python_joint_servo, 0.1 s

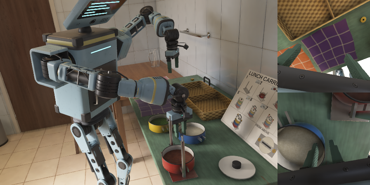R joints 89 9 -104 55 92 -73 -97, 554 -78 905, 0 0 -100, -59 -81 0, 28. L joints -24 125 23 119 -69 65 -139, 365 352 1091, 0 0 -100, 0 -100 0, 110. Torso joints 518. Base. Camera 881 -938 1482, -49 79 -36, 87 49 -11
right.servo_j([1.549, 0.150, -1.807, 0.958, 1.600, -1.277, -1.686])
right.gripper.move(0.028)
left.servo_j([-0.418, 2.187, 0.405, 2.078, -1.197, 1.140, -2.426])
left.gripper.move(0.110)
torso.move(0.518)
base.move(0.000, 0.000, 0.000)

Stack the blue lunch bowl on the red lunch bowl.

right.servo_j([1.546, 0.158, -1.809, 0.972, 1.592, -1.267, -1.677])
right.gripper.move(0.003)
